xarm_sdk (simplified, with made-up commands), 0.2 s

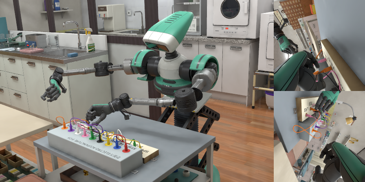R 703 -403 175, 90 0 -43, 0 100 -1, 12, tips 17 27 107, 18 66 107, 6 43 74, -10 40 66, -22 39 59. L 620 -158 68, 90 0 -43, 0 100 0, 9, tips 17 -30 106, 18 -64 108, 6 -44 74, -10 -40 66, -21 -39 60. Base. Camera 1573 1043 676, -71 -64 -28, -66 75 -5
right.set_servo_cartesian([703.2, -402.5, 174.8, -179.0, 64.7, -179.0])
right.set_gripper_position(109)
right.move_thumb(17.2, 27.4, 106.8)
right.move_index(17.5, 66.1, 107.5)
right.move_middle(6.3, 43.3, 74.3)
right.move_ring(-10.0, 40.1, 65.9)
right.move_little(-21.6, 39.0, 59.2)
left.set_servo_cartesian([619.6, -157.9, 68.2, 179.5, 64.6, 179.6])
left.set_gripper_position(77)
left.move_thumb(17.4, -30.1, 106.5)
left.move_index(17.6, -63.8, 107.7)
left.move_middle(6.5, -43.9, 74.2)
left.move_ring(-10.1, -40.4, 65.9)
left.move_little(-21.5, -39.3, 59.7)
base.move(0.0, 0.0, 0.0)

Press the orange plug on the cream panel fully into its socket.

right.set_servo_cartesian([703.3, -402.5, 174.6, -179.0, 64.6, -179.0])
right.set_gripper_position(107)
right.move_thumb(17.2, 27.6, 106.8)
right.move_index(17.5, 66.7, 107.6)
right.move_middle(6.3, 43.3, 74.4)
right.move_ring(-10.1, 40.1, 65.5)
right.move_little(-21.0, 39.0, 58.6)
left.set_servo_cartesian([625.2, -157.6, 58.3, 179.6, 64.6, 179.7])
left.move_thumb(17.5, -30.1, 106.5)
left.move_index(17.7, -63.3, 107.7)
left.move_middle(6.4, -43.9, 74.1)
left.move_ring(-10.2, -40.6, 65.0)
left.move_little(-21.2, -39.3, 59.9)
